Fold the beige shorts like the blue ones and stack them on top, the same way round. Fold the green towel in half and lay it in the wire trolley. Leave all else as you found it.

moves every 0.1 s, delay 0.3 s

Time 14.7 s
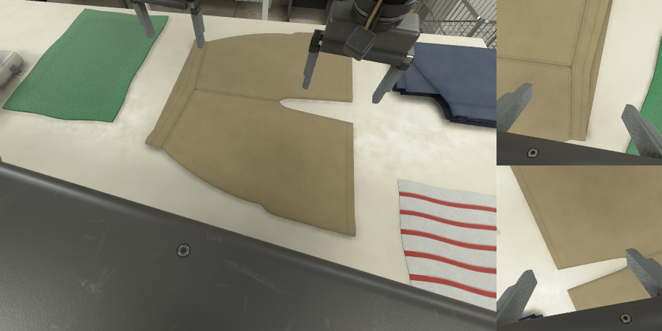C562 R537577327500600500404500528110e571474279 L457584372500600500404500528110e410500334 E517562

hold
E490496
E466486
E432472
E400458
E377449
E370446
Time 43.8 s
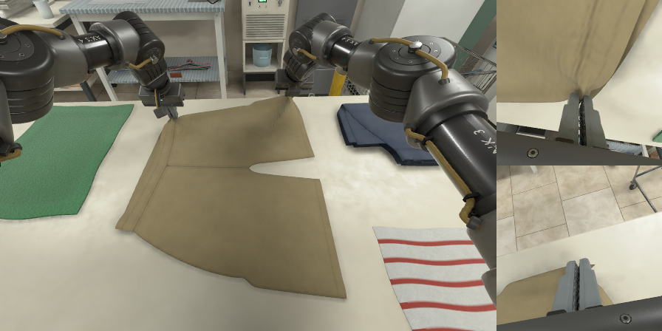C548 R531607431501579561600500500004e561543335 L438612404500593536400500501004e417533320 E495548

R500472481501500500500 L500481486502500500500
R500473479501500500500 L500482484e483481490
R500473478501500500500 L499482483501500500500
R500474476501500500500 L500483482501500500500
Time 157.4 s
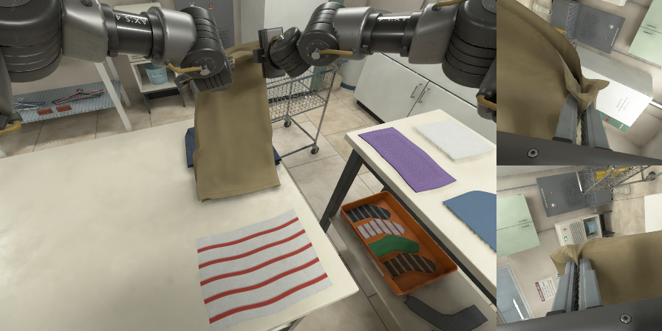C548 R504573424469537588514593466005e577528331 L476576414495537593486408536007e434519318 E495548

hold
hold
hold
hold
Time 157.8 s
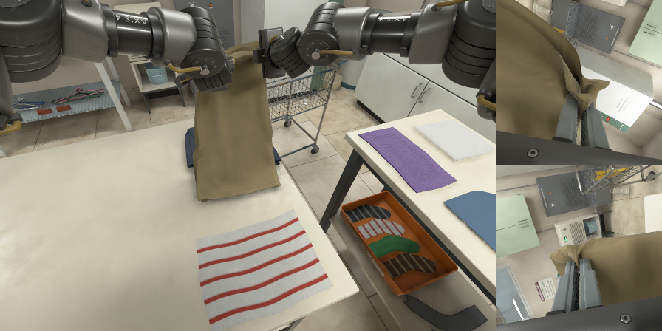C548 R504573424469537588514593466005e577528331 L476575414495536593486408535007e434519318 E495548

hold
R499499501 L499498501
R498498504501500501500 L498498504501500501500
R497498508502500501500 L496498508502500502500
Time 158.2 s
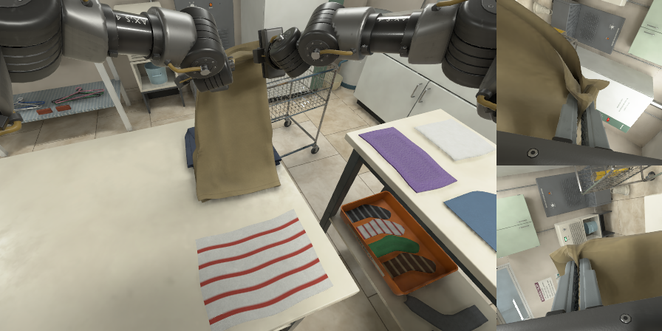C548 R504573424469537588514593466005e577528331 L476576414495537593486408536007e434519318 E495548

R496497510503500502500 L496496510503500502500
R496497511503500502500 L495495511
R496495511503500502500 L495494511503500502500
R495495511503500501500 L495494511503500502500e497508503
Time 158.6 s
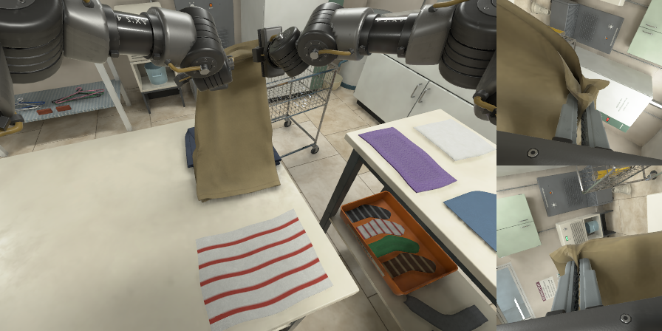C548 R503572426469535588513594467005e576530332 L475575416494535593487407534007e434520318 E495548

R495494512503500501500 L494494512503500502500e495509503
R495495512503500501500 L494495512503500501500
R495495512503500502500 L494494512503500501500
R496495511503501502500 L495494511503500501500
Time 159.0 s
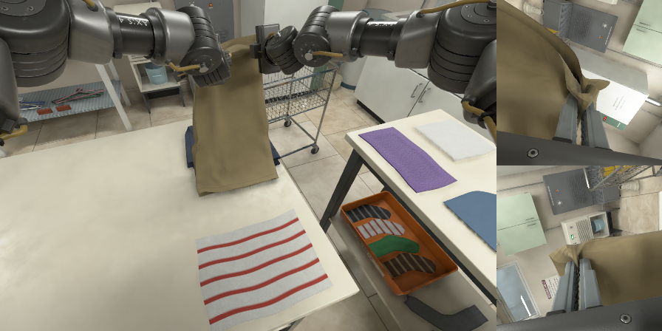C548 R501571431468531589511595471005e572532333 L473573421494532594489406531007e433523319 E495548

R496494511503500501500 L496494511503500501500e499507502
R496493511503500501500 L496494511504500502500e497509502
R495494511503500501500 L494494512e497510503
R494494511503500501500 L494493512503500501500e500506502
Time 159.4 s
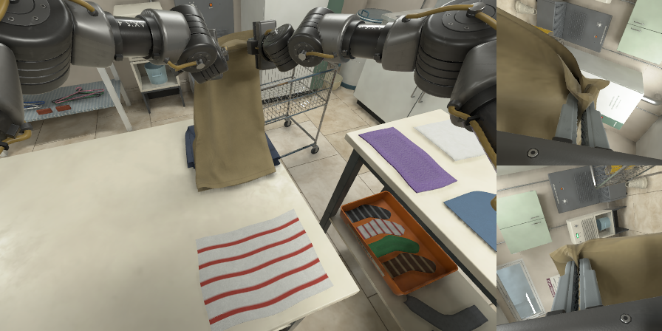C548 R499569435468528590509596474005e570533333 L471571426493529595490405528007e433524319 E495548

R495494511503500501500 L494493511503500501500
R496493511503501501500 L496492510504500501500
R497493510503501501500 L496493509503500501500
R497494507 L497495507502500501500
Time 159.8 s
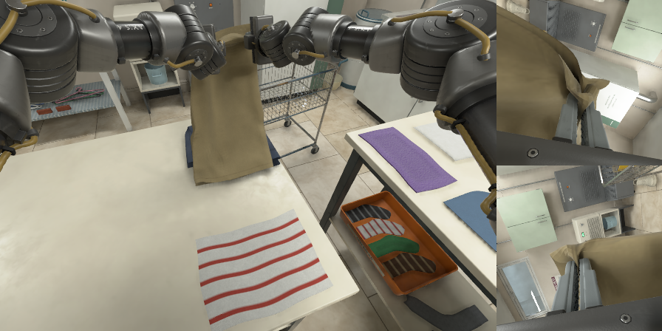C548 R497567441467524591508597478005e564536334 L469569431493525597492403524007e433528320 E495548

R498496505 L497496505502500501500
R499498502501500500500 L499498502
hold
hold
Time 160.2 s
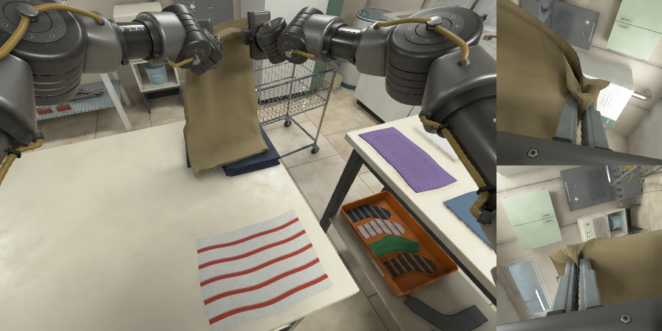C548 R495564445467521592507598480005e560537334 L467567435492522597493403521007e434529321 E495548

R501499500
hold
L499499500
hold
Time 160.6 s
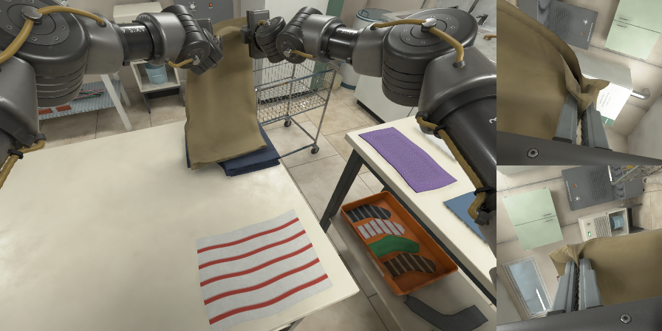C548 R495564445467520592507598481005e560538334 L467566435492521597494402520007e434529321 E495548

hold
hold
hold
hold
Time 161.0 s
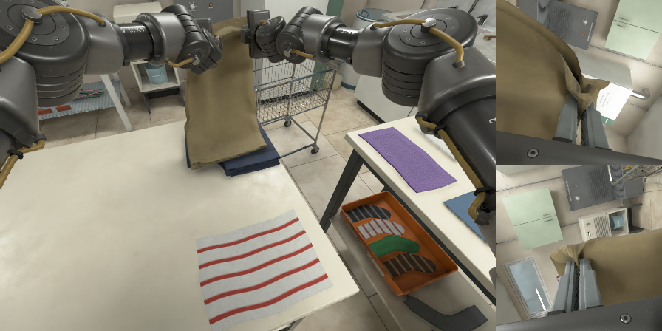C548 R495564445467520592507598481005e560538334 L467566435492521597494402520007e434529321 E495548

hold
R499501500 L498501500
R498503501501500501500 L496502501501500500500
R495506503 L494505502
R494508504 L493507504
R493510504501500500500 L492510504501500500500e491513503
R494512503 L493512503502500500500e489517504
R495513502501500500500 L495513501
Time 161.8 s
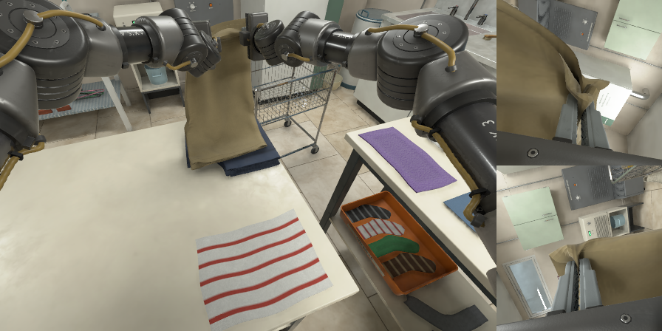C548 R494566446467519592506598481005e558539334 L466568436492520598493402520007e433530321 E495548

R497514500502500501500 L497514500502500501500
R500516499 L499515499
R501516499 L500515499
R501516500 L500516499
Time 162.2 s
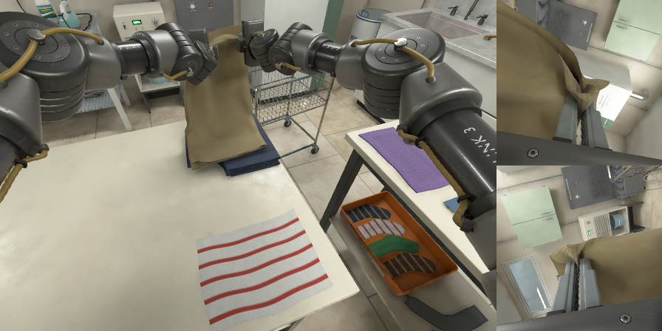C548 R491572447467518592506598483005e554545335 L463574437492519598494402518007e430537322 E495548

R499516499501500500500e496508500 L499516499501499500500
R500516499 L499516499502500500500
R501516498502500500500 L500516498502500501500e497515501
R502516497502500501500 L501515497502500501500
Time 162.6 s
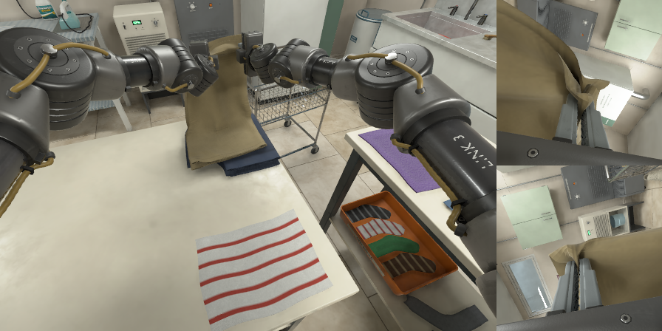C548 R491578447466517593505598484005e554549335 L463580437492518598494402518007e430540323 E495548

R502515497502501501500 L502515497502500501500
R503515496502501501500 L503515496502500501500
R503514495502500501500 L503514495502500501500
R504513493 L503514493
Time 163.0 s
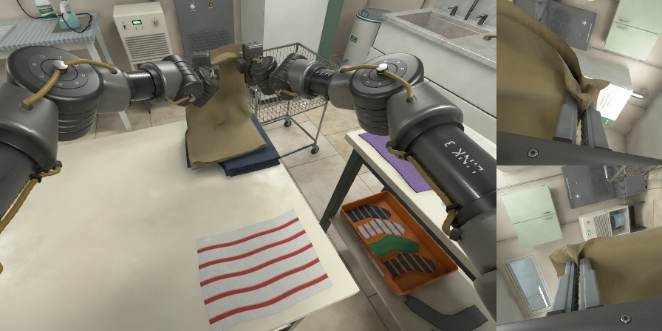C548 R491585446466515593505599486005e554554335 L464587437492516598495401515007e430547323 E495548

R504512492502500500500 L504512492502500500500
R505511490 L505511490502500500500
R505511489502500501500 L505511489502500501500
R506510489 L505510488
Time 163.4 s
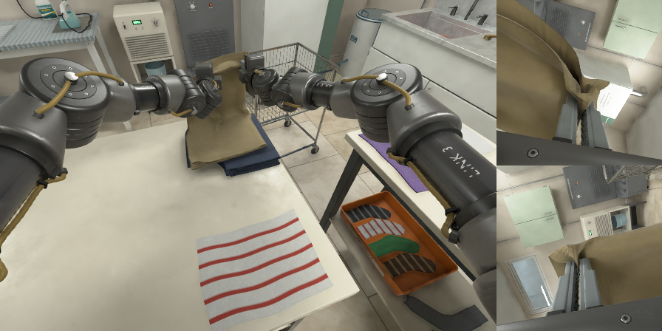C548 R493591444466513593504599488005e557557335 L465593434492513599495401513007e430550323 E495548

R506510488502500501500 L506510487
R507509488 L506510487501500500500
R506510487 L506510488502500500500
R506510488e514509499 L505510488
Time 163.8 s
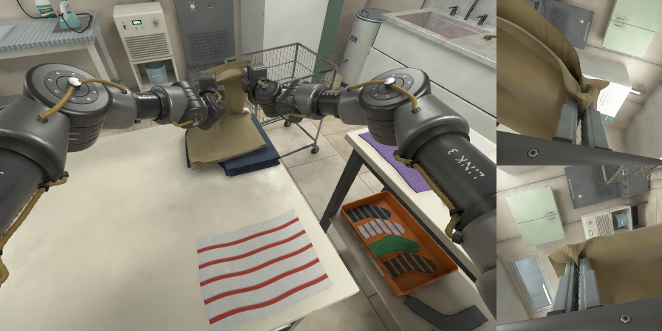C548 R495595439466510594503599490005e561559335 L467597430492512599496401512007e429552323 E495548

R506510488501500500500 L505509488501500501500
R506510488 L505509488
R506509488501500501500 L506510488
R505510488 L505510487501499501500
